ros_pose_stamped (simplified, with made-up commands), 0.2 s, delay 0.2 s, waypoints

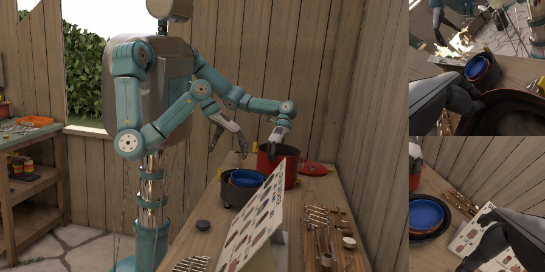R 391 -205 1055, 0 0 -100, 100 0 0, 96, tips 15 -12 123, 21 106 124, 4 106 125. L 500 137 945, 0 0 -100, 16 99 0, 0, tips 16 -43 123, 22 -53 125, 5 -53 125. Base. Camera 663 -1216 1401, -32 91 -27, 94 35 6
right_pose: {position: {x: 0.3913, y: -0.2052, z: 1.0550}, orientation: {x: -0.707, y: -0.707, z: 0.000, w: 0.000}}
right_gripper: {position: 0.0960}
right_thumb: {thumb_x: 0.0150, thumb_y: -0.0120, thumb_z: 0.1231}
right_index: {index_x: 0.0212, index_y: 0.1056, index_z: 0.1243}
right_middle: {middle_x: 0.0040, middle_y: 0.1063, middle_z: 0.1253}
left_pose: {position: {x: 0.4996, y: 0.1367, z: 0.9448}, orientation: {x: 0.080, y: 0.997, z: 0.000, w: 0.001}}
left_gripper: {position: 0.0000}
left_thumb: {thumb_x: 0.0157, thumb_y: -0.0431, thumb_z: 0.1232}
left_index: {index_x: 0.0217, index_y: -0.0534, index_z: 0.1251}
left_middle: {middle_x: 0.0047, middle_y: -0.0533, middle_z: 0.1247}
base: {forward: 0.0000, left: 0.0000, turn_left: 0.000}

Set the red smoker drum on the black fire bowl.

right_pose: {position: {x: 0.3910, y: -0.2053, z: 1.0546}, orientation: {x: -0.707, y: -0.707, z: 0.000, w: 0.000}}
left_pose: {position: {x: 0.5006, y: 0.1368, z: 0.9457}, orientation: {x: 0.080, y: 0.997, z: 0.000, w: 0.001}}
left_thumb: {thumb_x: 0.0214, thumb_y: -0.0817, thumb_z: 0.0980}
left_index: {index_x: 0.0183, index_y: -0.0247, index_z: 0.1086}
left_middle: {middle_x: 0.0049, middle_y: -0.0387, middle_z: 0.1163}
base: {forward: 0.0002, left: -0.0004, turn_left: 0.000}
